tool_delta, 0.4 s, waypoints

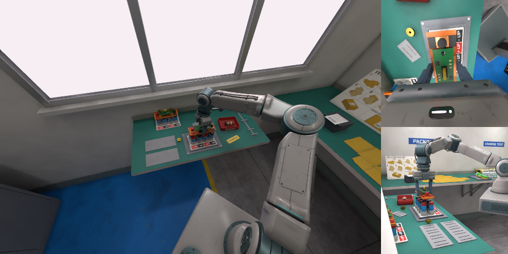R 70 583 482, -1 100 -1, 25 0 -97, 58. Base. Head 32 50. Camera 694, 0 76 65, 100 0 0

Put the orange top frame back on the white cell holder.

R499500510500500500490 B500500500
